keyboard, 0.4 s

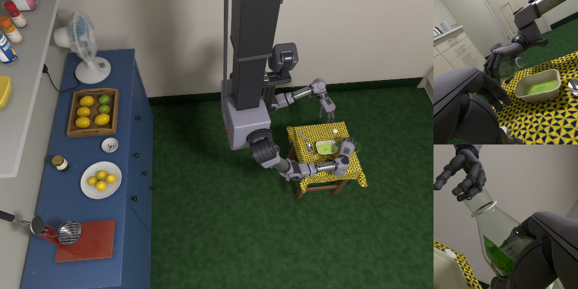R 770 1758 1023, 38 64 67, 22 -76 61, 26, tips 15 22 123, 22 62 123, 5 63 125, -13 73 121, -35 78 110. L 659 1721 1182, 5 97 -26, -54 24 80, 50, tips 15 -14 125, 23 -79 126, 5 -79 125, -11 -40 66, -27 -38 59. Base. Camera 2291, -1 87 50, 100 1 0

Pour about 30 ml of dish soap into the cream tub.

R> x15 L> x1
